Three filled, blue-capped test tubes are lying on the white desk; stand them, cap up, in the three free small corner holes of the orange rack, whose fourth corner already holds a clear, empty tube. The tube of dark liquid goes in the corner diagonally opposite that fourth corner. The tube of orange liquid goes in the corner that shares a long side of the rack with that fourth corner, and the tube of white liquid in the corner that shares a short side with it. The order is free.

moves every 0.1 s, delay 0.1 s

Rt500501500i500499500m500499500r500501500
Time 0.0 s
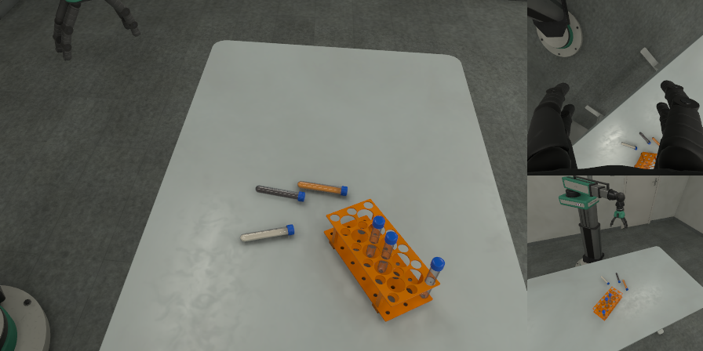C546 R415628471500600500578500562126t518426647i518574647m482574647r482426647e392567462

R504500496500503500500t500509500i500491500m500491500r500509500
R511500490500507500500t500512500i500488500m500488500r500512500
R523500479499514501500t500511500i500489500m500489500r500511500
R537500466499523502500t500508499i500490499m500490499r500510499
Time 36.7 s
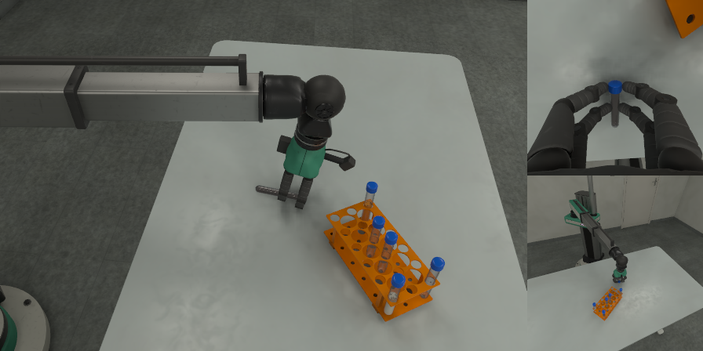C546 R514682416485599504475500403019t518483646i518518646m482511647r482488647e498621414

Rt500507498
hold
Rr500507497
Rm500494498
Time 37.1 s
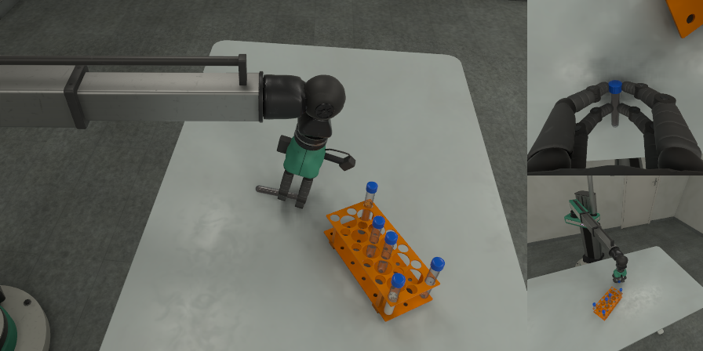C546 R514682416485599504475500403016t518485646i518516646m482510646r482489646e498621414

Rm500495498
hold
R500498500
R500491500e500491501
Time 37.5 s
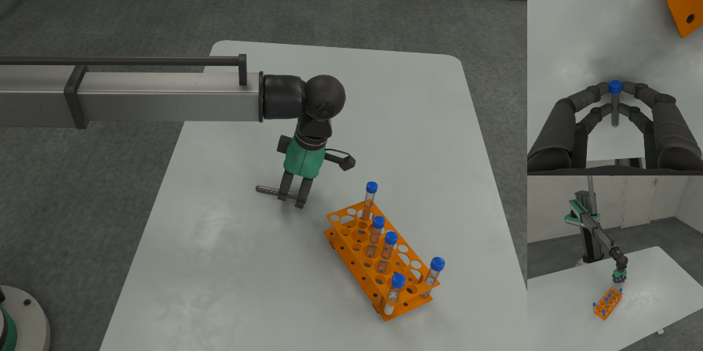C546 R514682416485599504475500403016t518485646i518516646m482510645r482489646e498621414

R500483500e500483500
R500476500t500507497i500490496m500495498e501479500
R500472500t500508497i500488496m500494498r500506498e502478500
R500471500t500509497i500487495m500493497r500507497e502478500
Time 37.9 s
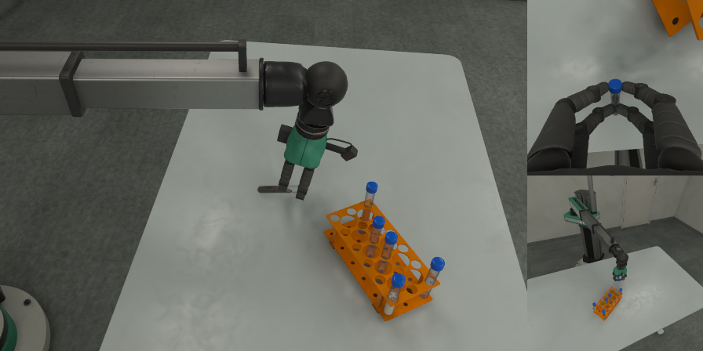C546 R514674416485599504475500403015t518485646i518516646m482507644r482494644e498615414

R500472500t500510497i500486495m500492497r500508497e501478500
R500475500t500508497i500489496m500495498r500505498e499478501
R500482500t500506498i500491497m500497499r500503499e498482501
hold
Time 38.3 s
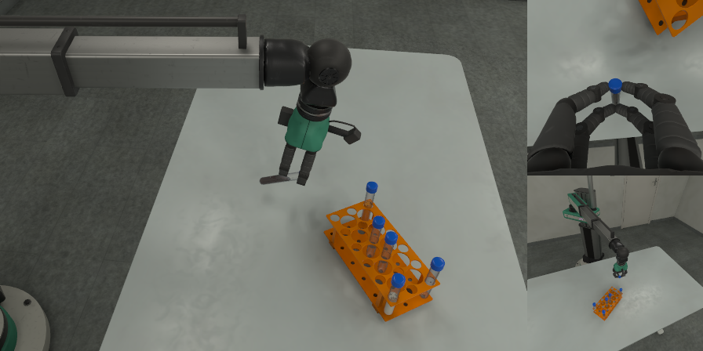C546 R514665416485599504475500403015t518485647i518516646m482506644r482494644e499605414

hold
Rt500507497
hold
hold
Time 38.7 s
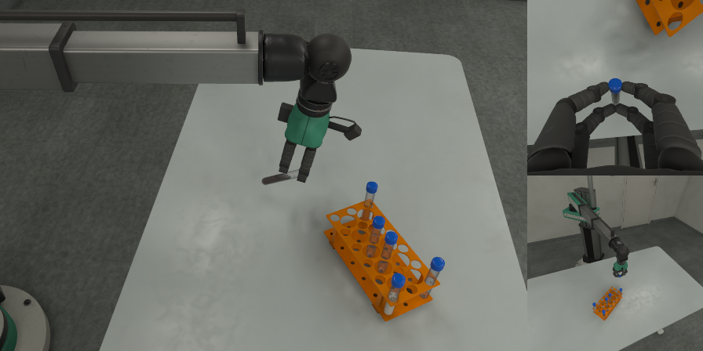C546 R514664416485599504475500403015t518485647i518516646m482507645r482494645e498603414

hold
hold
hold
hold
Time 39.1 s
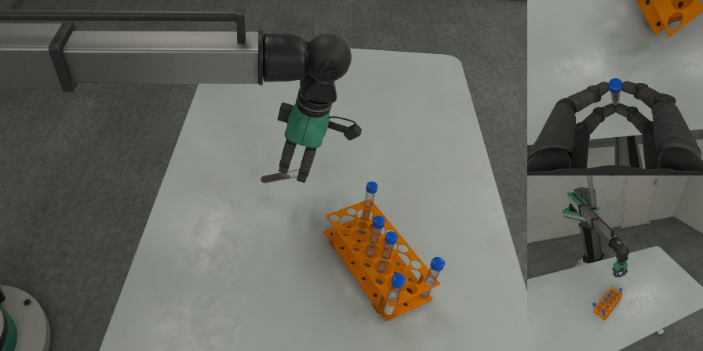C546 R514664416485599504475500403015t518485646i518516646m482507645r482494645e498603414

hold
hold
hold
hold
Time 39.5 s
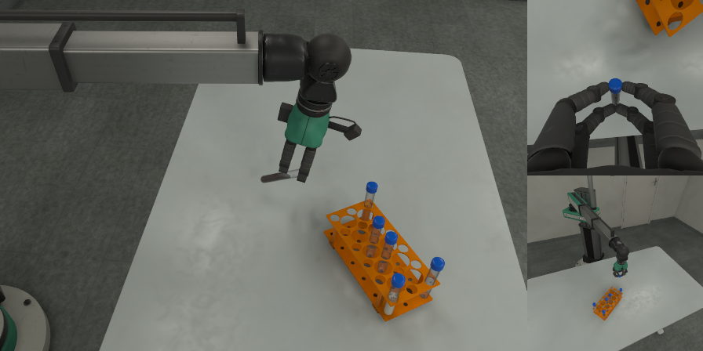C546 R514664416485599504475500403015t518485646i518516646m482507645r482494645e498603414

hold
R501501498499499497500
R501502496498499493500
R502502492498499486500
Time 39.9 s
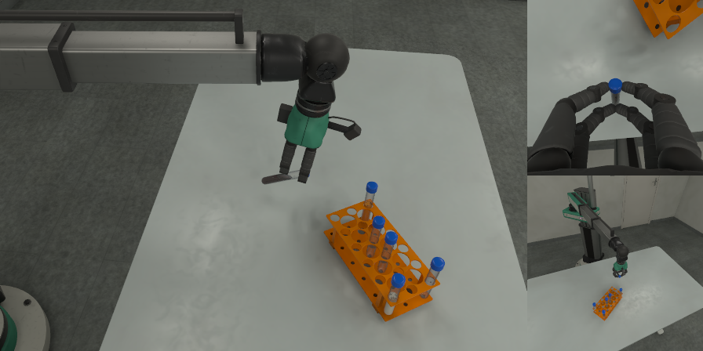C546 R514664416488599503476500403015t518485646i518516646m482507645r482494645e497603414

R503500488497498480500
R504496485495497475500i500489496m500495498r500504498
R505490483494496471500t500509497i500487496m500493497r500506497
R506483482494496469500t500510496i500485495m500491496r500508496
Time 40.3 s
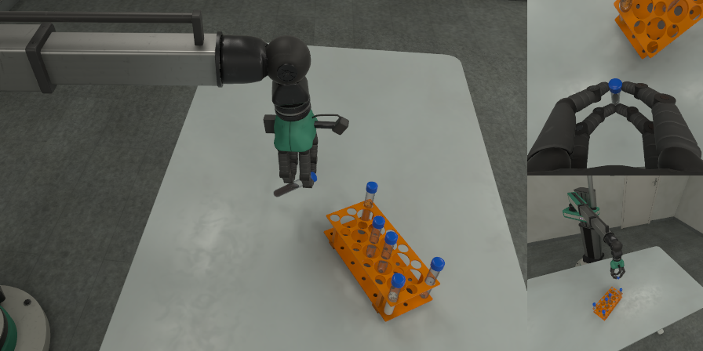C546 R517663410520598498480502402015t518485646i518516646m482507645r482494645e483603412

R507475482494497469500t500512495i500483493m500490495r500510495
R508468482494497469500t500513494i500482492m500488494r500511494
R508463481494496470500t500514494i500480491m500486493r500513493
R509458482494496470500
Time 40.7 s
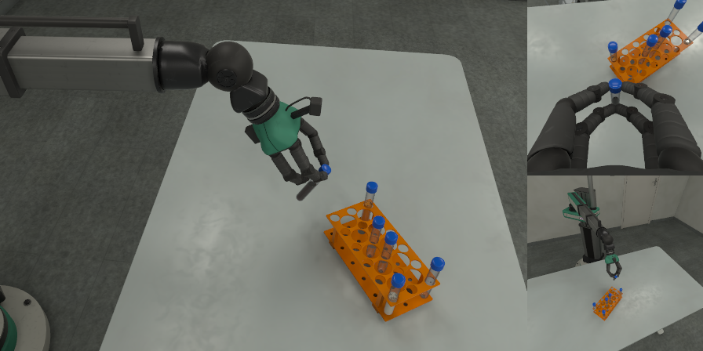C546 R522651402562578493486502401014t518486646i518516646m482506644r482495644e461603408

R510455483494497471500
R509456484495498474500
R508461486496498478500
R506471490497498485500
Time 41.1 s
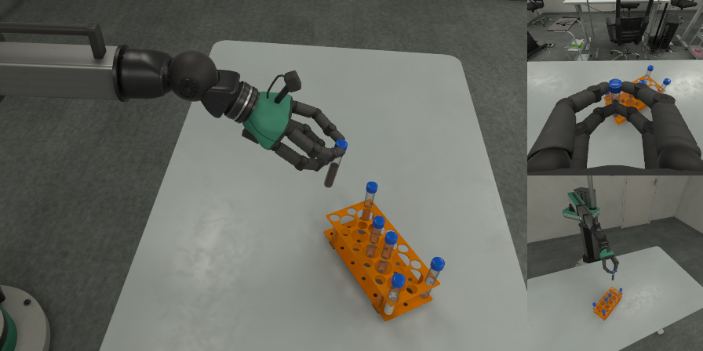C546 R526632395588548492491499400014t518486646i518516646m482506644r482495644e448603402

R504482494498499491500
R503491497499500495500
hold
hold
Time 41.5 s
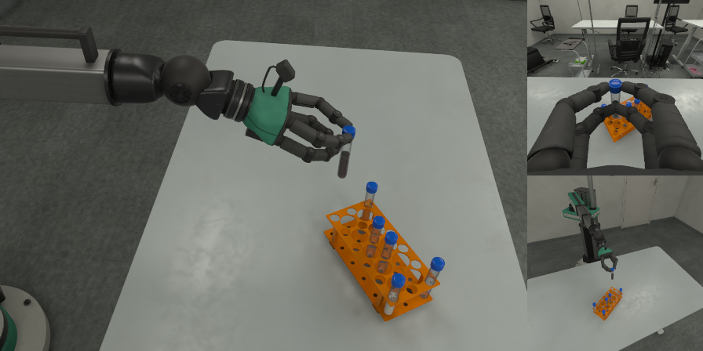C546 R528625393593536492492498400014t518486646i518516646m482506644r482495644e446603400

hold
R500501500
R500506500e500506499
R500513500e499513499
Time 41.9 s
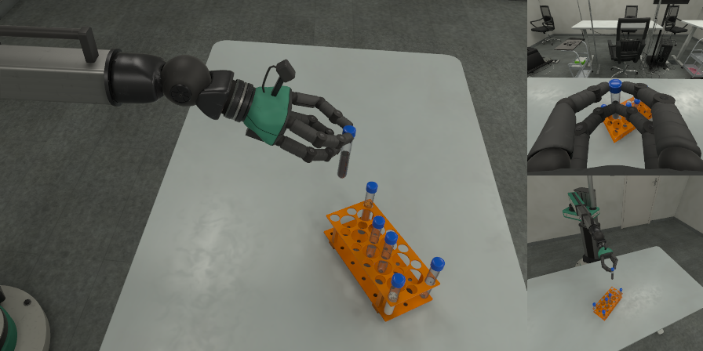C546 R528625393593536492492498400014t518486646i518516646m482506644r482495644e446603400

R500519500e500519499
R500524500e500521499
R500528500e502522499
R500527500e501522499
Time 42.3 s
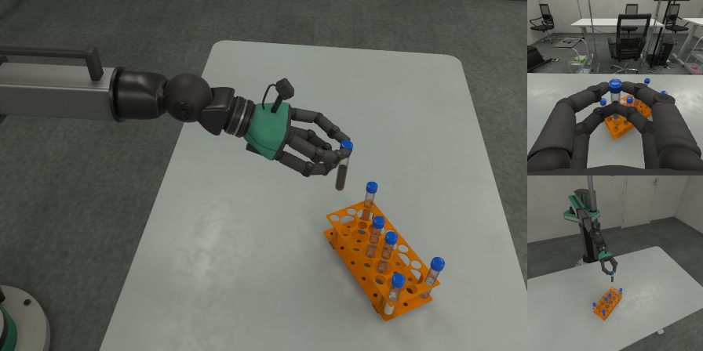C546 R528634393593537492492498400014t518486646i518516646m482506644r482495644e446610400

R500526500e501521499
R500524500e500521499
R500525500e500521499
R500525500e500521499
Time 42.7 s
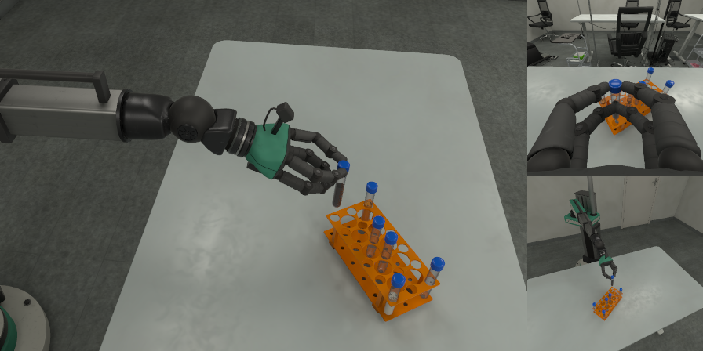C546 R528645393592538492492498400014t518486646i518516646m482506644r482495644e446620400

R500524500e500521499
R500524500e500521499
R500524500e500521499
R500524500e500522499
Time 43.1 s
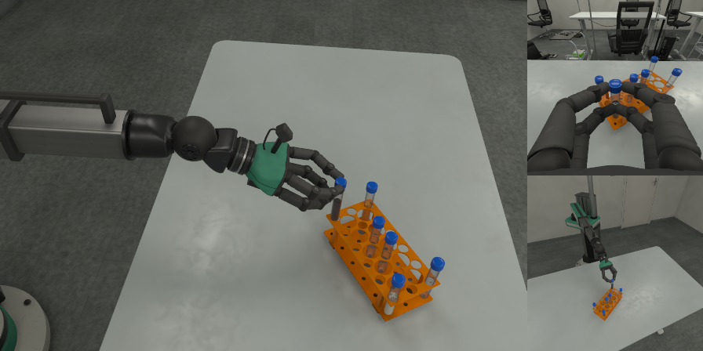C546 R528655393592538492492498400014t518486646i518516646m482506644r482495644e446630400

R500522500e500521499
R500518500e498521500
R500512500e499514500
hold
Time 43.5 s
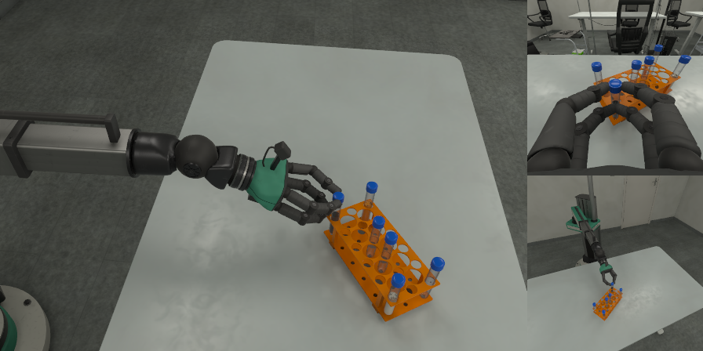C546 R528663393593536492492498400014t518486646i518516646m482506644r482495644e446640400

hold
hold
hold
R499500500t500510496i500486495m500491496r500509496
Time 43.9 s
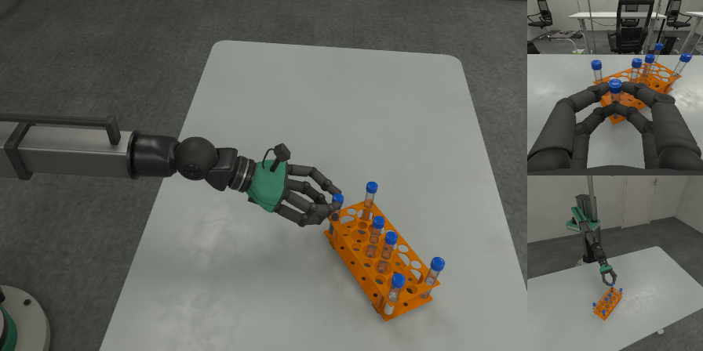C546 R528664393593536492492498400014t518486646i518516646m482506644r482495644e446642400

R498500500t500503499i500496499m500497499r500503499
Rt500499500i500501500m500501500r500499500
Rt500498500i500502500m500502500r500498500
Rt500497500i500503500m500503500r500497500
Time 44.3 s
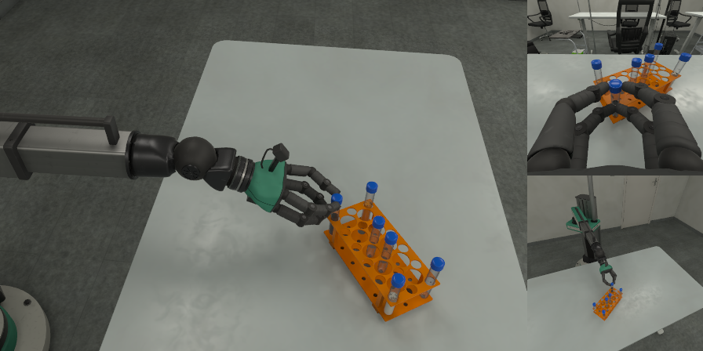C546 R528664393593536492492498400017t518484647i518517647m482507645r482493645e445642400

Rt500496500i500504500m500505500r500495500
Rt500492500i500508500m500513501r500487501
Rt500495500i500504500m500513502r500487502
Rt500497500m500511502r500489502
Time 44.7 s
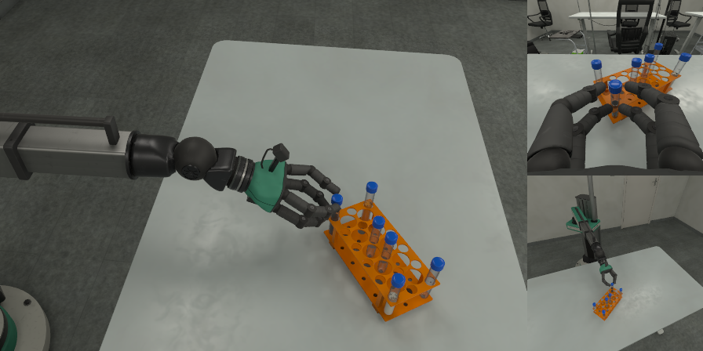C546 R528664393593536492492498400029t518478647i518523647m482515645r482485645e445642400

hold
hold
R499500501t500496500i500503500m500505500r500495500
R494499501i500504500m500505500r500495500
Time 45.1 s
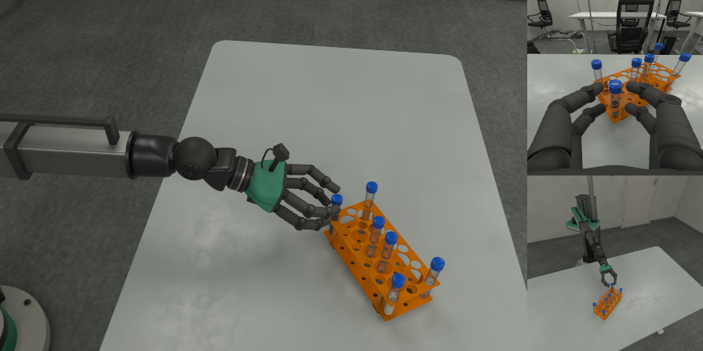C546 R528664393593536492492498400031t518477647i518524647m482523647r482478647e445642400

R486498502500500499500t500496500
R472495503501500497500
R460492504501500496500
R454491504500500495500
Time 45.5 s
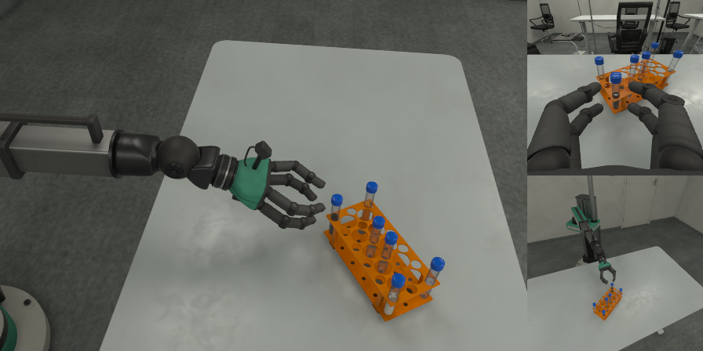C546 R519662394594533492492499400039t518473647i518527647m482527647r482473647e438642400

R457492505500500496500
R468494504501500497500
R481497502
R492499500500500499500
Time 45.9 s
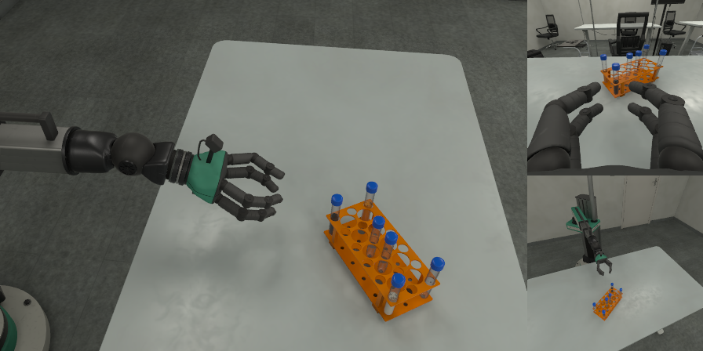C546 R502659395596528492492500400039t518472647i518528647m482527647r482473647e419642402

R498499500
hold
hold
hold
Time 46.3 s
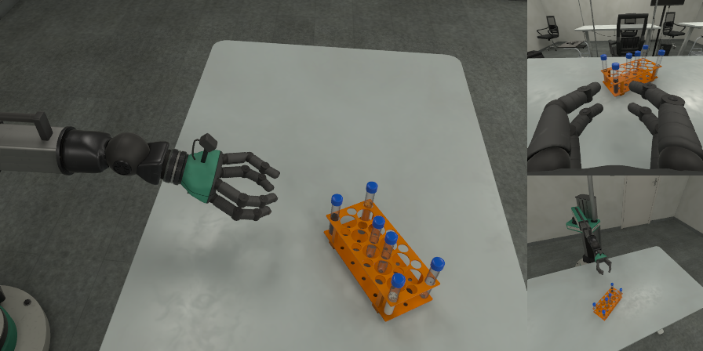C546 R501659395596528492492500400039t518472647i518528647m482527647r482473647e417642402

hold
hold
hold
hold
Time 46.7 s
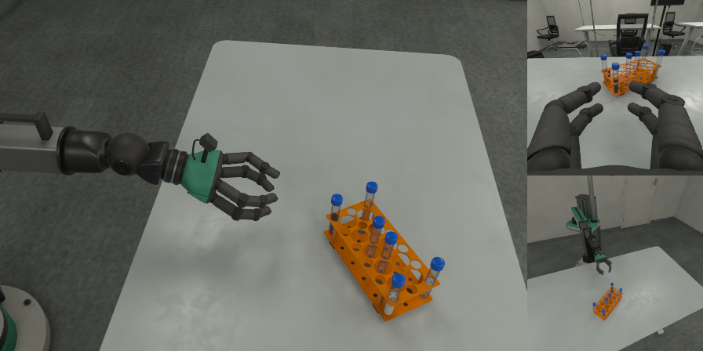C546 R501659395596528492492500400039t518472647i518528647m482527647r482473647e417642402

hold
hold
hold
hold
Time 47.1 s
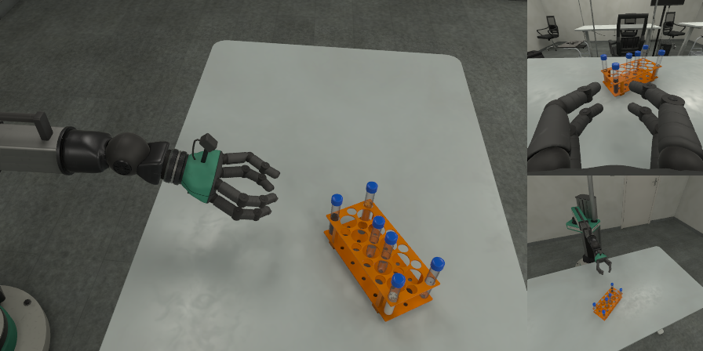C546 R501659395596528492492500400039t518472647i518528647m482527647r482473647e417642402

done
